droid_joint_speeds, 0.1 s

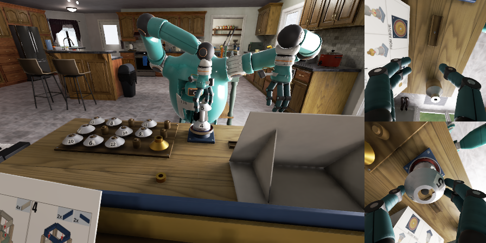R joints 150 25 -103 94 -50 66 104, 370 116 151, -1 1 -100, -94 33 1, 76, tips 0 -49 145, 12 45 147, -12 45 147. L joints 134 105 -97 110 -70 96 -131, 415 398 204, 0 -1 -100, -95 -30 0, 57, tips 0 37 146, 12 -37 147, -12 -37 147. Torso joints 414. Base. Camera 1119 260 423, -86 -28 -42, -31 95 0

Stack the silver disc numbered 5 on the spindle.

[-0.01, -0.02, 0.00, -0.03, 0.00, 0.01, -0.01, 0.51, 0.000, 0.000, 0.000, 0.000, 0.000, 0.000, 0.000, 0.000, 0.000, 0.00, -0.01, 0.00, -0.01, 0.00, 0.00, -0.01, 0.55, 0.000, 0.000, 0.000, 0.000, 0.000, 0.000, 0.000, 0.000, 0.000, 0.000, 0.000, 0.000, 0.00]
